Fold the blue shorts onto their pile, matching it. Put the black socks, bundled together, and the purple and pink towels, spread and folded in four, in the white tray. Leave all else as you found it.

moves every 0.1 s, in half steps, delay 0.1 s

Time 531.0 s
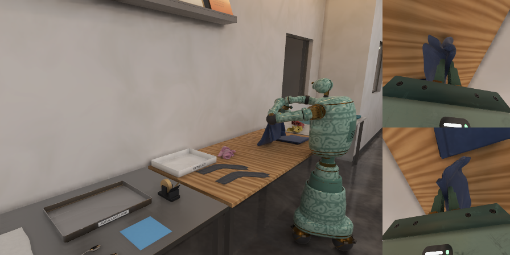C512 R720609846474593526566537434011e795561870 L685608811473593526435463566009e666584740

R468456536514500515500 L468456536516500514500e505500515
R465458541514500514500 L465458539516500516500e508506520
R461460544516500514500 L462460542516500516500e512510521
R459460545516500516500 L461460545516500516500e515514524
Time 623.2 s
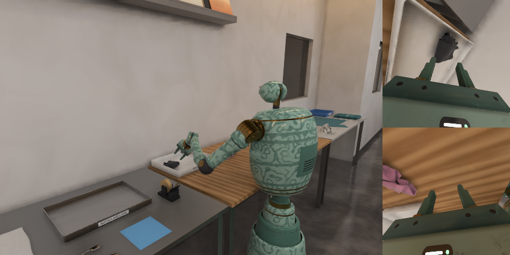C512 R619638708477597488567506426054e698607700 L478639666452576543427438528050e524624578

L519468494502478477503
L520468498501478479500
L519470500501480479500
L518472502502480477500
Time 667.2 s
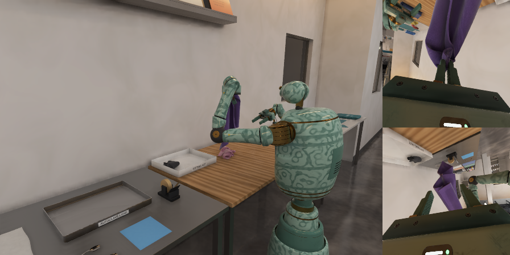C512 R617581675417537458546500411066e712612694 L567528642516534593401500517007e540577575

hold
hold
hold
hold
hold
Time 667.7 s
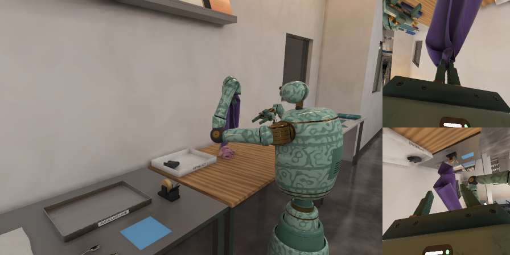C512 R617581675417537458546500411066e712612694 L567528642516534593401500517007e540577575

hold
hold
hold
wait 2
R499506497499502504500 L500490506500498500500
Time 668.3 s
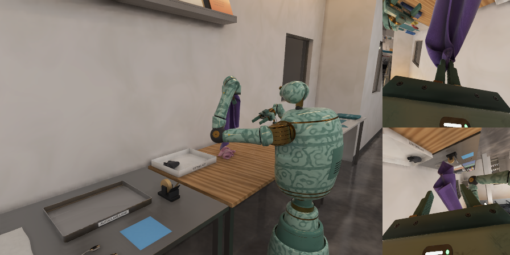C512 R617581675417537458546500411066e712612694 L567528642516534593401500517007e540577575

R495516496497506509500 L500480513500494500500
R491524495495510513500 L499472521502492501500
R490530492495512515497 L499466527502490501500
R488534492496514518500 L498462529502488501500
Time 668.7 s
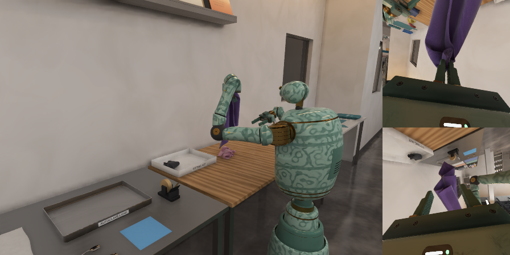C512 R615585674413530461541501409065e713623686 L566523646512533594401500512007e541571578

R487532493495514520500 L499462527502488501500
R488530492493514519500 L499464527503488499500e515472529
R488528492494514517500e486560412 L499466527503488499500
R487526493496514518500 L501468528502488501500
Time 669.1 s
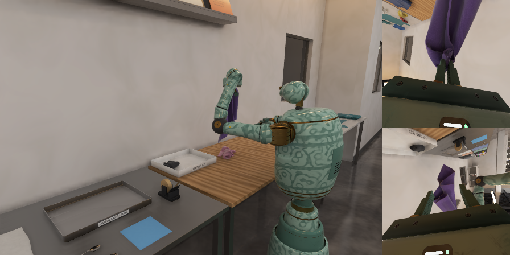C512 R613592672406515470531502405063e711637668 L566515653504533594400500504007e544563584

R486524491496514518500 L501470526504488501500
R485522488494514517500 L502472524504486501500
R484518490493514519497 L504472525502486501500
R486516491493514519500 L505476523502488501500
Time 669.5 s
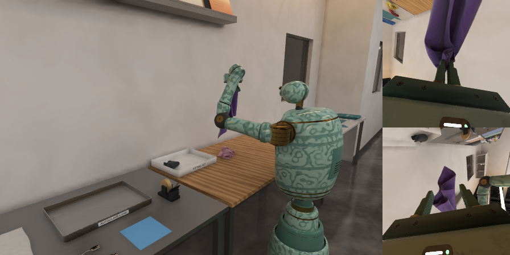C512 R609597670402501480520502402063e707645647 L566509659494532595400500494007e548557588

R486514491496514518500 L507478522503488499500
R484512490498514516500 L508480520503488499500
R482510490500514517500 L508482520502488501500
R482510490500514519500 L508484520502486501500
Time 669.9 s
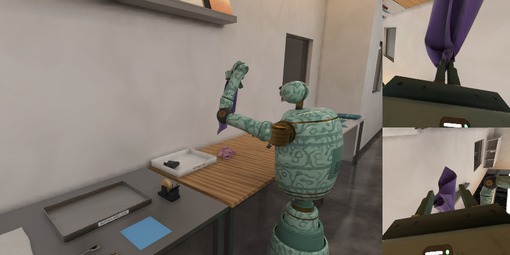C512 R606601668401487491509501400060e702647628 L567504664486531594401500485007e551551591

R484508492500512517500e485496440 L509484518502488501500
R489504494502508511500e507498481 L505490510
Re526500518 L503496503
Re530500530 L502498501500498500500
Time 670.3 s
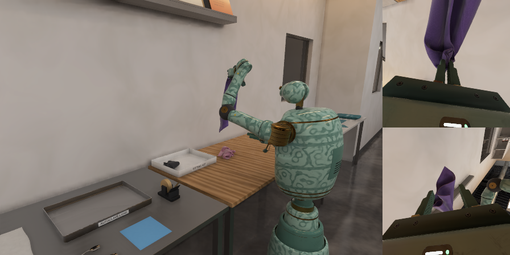C512 R603602667403476498501503400060e703647623 L568502667480531593402500479007e554549593

R492502497501504504500 L504494506502494501500
R484506492502510513500e488498468 L508488513502490501500
R487504493500510511500e498498480 L504490512500492500500
R497500497501504504500e516500514
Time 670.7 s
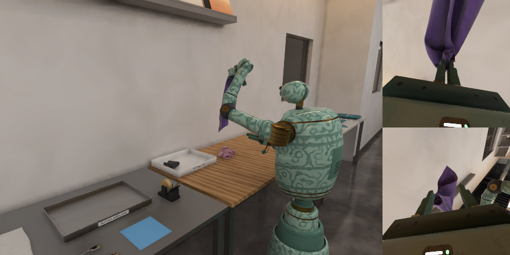C512 R600603666404471503496503400060e704647621 L569501669476530592403500475007e556546594

Re525500532 L502498501
R494502498500502506500 L504494506502496501500
R483504494502508513500 L508490513502490501500
R483504494502510511500e487500483 L507490511500490500500
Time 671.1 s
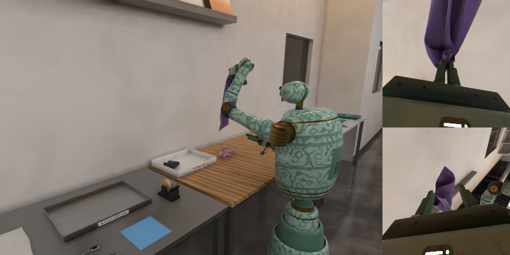C512 R599604666406467505494503400060e705647622 L570500671473530592404500472007e558545596

Re508500513
R500500500499500502500e520500533
R494500498500502506497e504500512 L502496505502496501500
R483502494502510511500e473500469 L507490511502492501500
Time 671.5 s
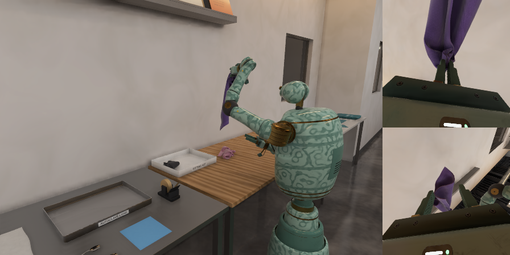C512 R597604665408462508490504401059e706647625 L570499672470530591405500469007e559543596

R481502493502510513500e472500471 L509490512500492500500
R491500497e501502515
Re523502544
Re525500549
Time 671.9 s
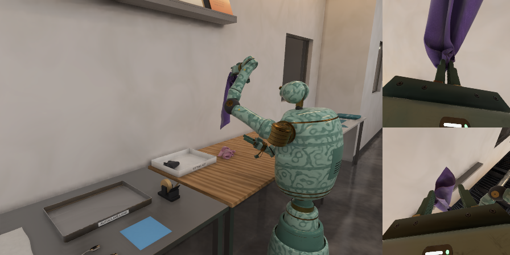C512 R594605665411456512485504401057e705647626 L572498674467530589406500465007e561541597

R501500498500502500500e518498538 L501498498502498501500
R489500494500506506500e484502484 L503494503502494501500
R479502495502510513500e446500430 L508492513500490500500
R482500496502508511500e459500454 L507494511
